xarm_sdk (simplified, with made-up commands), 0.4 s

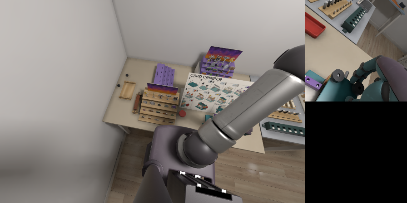R 275 -352 116, 0 -1 -100, 1 -100 1, 28, tips 16 27 124, 23 67 125, 8 74 127, -10 40 66, -21 39 60. Base. Camera 4 164 880, 42 8 -90, 19 -98 0
arm.set_servo_cartesian([274.6, -352.4, 116.2, 179.7, -0.2, 0.4])
arm.set_gripper_position(251)
arm.move_thumb(16.0, 27.2, 124.4)
arm.move_index(23.3, 66.9, 125.3)
arm.move_middle(7.7, 74.2, 126.7)
arm.move_ring(-10.1, 40.1, 66.1)
arm.move_little(-21.2, 39.3, 59.7)
base.move(0.0, 0.0, 0.0)

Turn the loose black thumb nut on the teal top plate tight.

arm.set_servo_cartesian([260.4, -375.9, 115.2, 180.1, -0.1, 0.3])
arm.set_gripper_position(227)
arm.move_thumb(15.1, 26.6, 124.3)
arm.move_index(23.9, 66.8, 125.4)
arm.move_middle(6.4, 66.4, 124.9)
arm.move_ring(-10.2, 40.2, 66.3)
arm.move_little(-21.5, 39.2, 59.7)
base.move(-0.1, 0.0, 0.0)
